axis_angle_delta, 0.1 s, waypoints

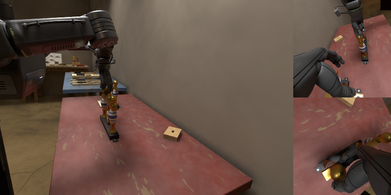R 390 172 189, -24 47 -85, 40 -75 -53, 34, tips 11 13 104, 21 61 106, 5 60 106, -8 36 47, -18 35 43. L 370 424 277, -22 -19 -96, -64 77 0, 58, tips 12 -4 104, 20 -74 105, 5 -74 105, -8 -34 56, -18 -33 50. Camera 336 -674 386, 33 91 -27, 94 -32 7

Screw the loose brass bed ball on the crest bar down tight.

right position: 0.1 0.0 0.0; rotation: -0.49 0.76 0.42 0.5; gripper: 4.8; thumb: 0.2 -0.7 0.0; index: -0.1 1.0 -0.1; middle: 0.0 1.0 -0.1; ring: 0.0 -0.1 0.3; little: 0.0 -0.1 0.2
left position: 0.0 0.0 0.0; gripper: 5.8; thumb: 0.0 0.0 0.0; index: 0.0 0.0 0.0; middle: -0.1 0.0 0.0; ring: 0.0 0.0 -0.2; little: 0.0 0.1 0.0
